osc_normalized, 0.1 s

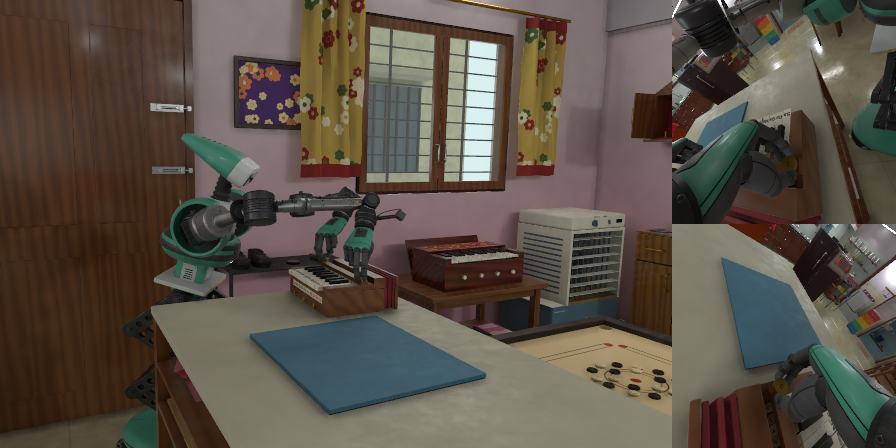R 617 -401 115, -1 0 -100, -25 -97 0, 16, tips 11 33 123, 25 63 125, 6 64 125, -10 43 56, -22 42 51. L 491 -162 117, 0 0 -100, 59 81 0, 16, tips 16 -31 124, 24 -62 126, 6 -61 125, -10 -43 56, -22 -42 51. Base. Camera 622 -1916 466, -6 99 -13, 100 6 2

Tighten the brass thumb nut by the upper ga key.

[0.000, 0.000, 0.000, 0.000, 0.000, 0.000, 0.99, 0.006, 0.001, -0.006, 0.000, 0.000, 0.000, 0.000, -0.006, -0.002, 0.000, 0.000, 0.000, 0.000, 0.000, 0.000, 0.000, 0.000, 0.000, 0.000, 0.000, 0.000, 0.98, 0.000, 0.000, 0.000, 0.000, 0.000, 0.000, 0.000, 0.000, 0.000, 0.000, 0.000, 0.000, 0.000, 0.000, 0.000, 0.000, 0.000, 0.000]
